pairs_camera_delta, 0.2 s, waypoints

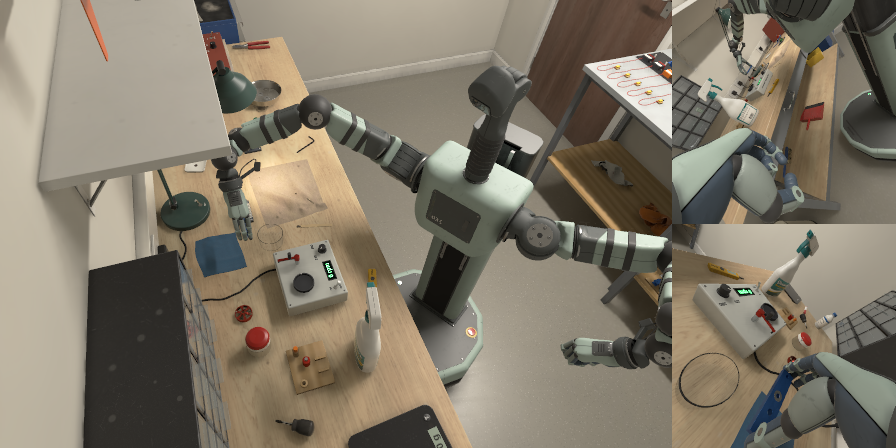R -260 1 1261, -2 62 78, 31 75 -59, 81, tips 12 -8 104, 18 87 105, 3 86 105, -10 82 102. L 564 319 1035, -2 61 79, 94 29 -20, 6, tips 14 -26 90, 15 -53 92, 5 -36 63, -9 -34 56. Base. Camera 1115, 2 -62 -79

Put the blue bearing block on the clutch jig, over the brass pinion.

R: position x=-20 y=-33 z=+36 rotation rx=+0.2 ry=+0.0 rz=+0.0 grip=-13 thumb thumb_x=+0 thumb_y=+11 thumb_z=+2 index index_x=+0 index_y=-4 index_z=+2 middle middle_x=+0 middle_y=-5 middle_z=+0 ring ring_x=+0 ring_y=+0 ring_z=+0 | L: rotation rx=+0.1 ry=+0.0 rz=+0.0 grip=-1 thumb thumb_x=+0 thumb_y=+0 thumb_z=+0 index index_x=+0 index_y=+0 index_z=+0 middle middle_x=+0 middle_y=+0 middle_z=-1 ring ring_x=+0 ring_y=+0 ring_z=+0 | base forward=+0 left=+0 turn_left=+0.0
